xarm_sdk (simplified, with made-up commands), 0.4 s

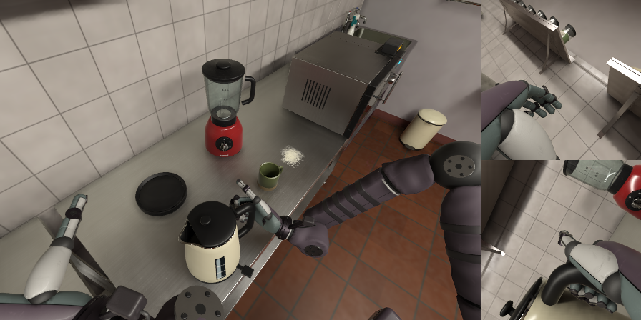R 561 68 199, 21 95 21, 97 -23 4, 0, tips 59 114 87, 21 43 82, 5 44 76, -12 42 74, -28 43 76. L 568 362 471, 99 -5 9, -2 -97 -25, 114, tips 15 24 137, 21 -109 141, 4 -109 141, -13 -110 136, -28 -111 118. Camera 316 218 733, 55 -40 -74, -54 -84 5
right.set_servo_cartesian([560.8, 67.7, 199.3, 11.2, -77.8, -114.1])
right.set_gripper_position(0)
right.move_thumb(59.0, 113.9, 86.6)
right.move_index(21.1, 42.6, 82.4)
right.move_middle(5.3, 44.1, 76.5)
right.move_ring(-11.5, 41.9, 73.7)
right.move_little(-28.3, 43.5, 76.1)
left.set_servo_cartesian([567.9, 362.4, 471.1, -70.5, -74.5, -111.6])
left.set_gripper_position(850)
left.move_thumb(15.0, 24.4, 137.4)
left.move_index(21.1, -109.3, 140.6)
left.move_middle(4.0, -109.3, 140.5)
left.move_ring(-12.6, -110.0, 135.9)
left.move_little(-28.0, -111.1, 118.1)

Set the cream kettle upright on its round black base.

right.set_servo_cartesian([634.2, 78.7, 233.1, 6.9, -76.3, -110.9])
right.move_thumb(58.9, 113.9, 86.6)
right.move_index(21.7, 43.4, 79.6)
right.move_middle(5.3, 44.5, 75.7)
right.move_ring(-11.5, 41.9, 72.9)
right.move_little(-28.3, 43.5, 76.4)
left.set_servo_cartesian([567.9, 362.3, 470.7, -70.2, -74.5, -111.8])
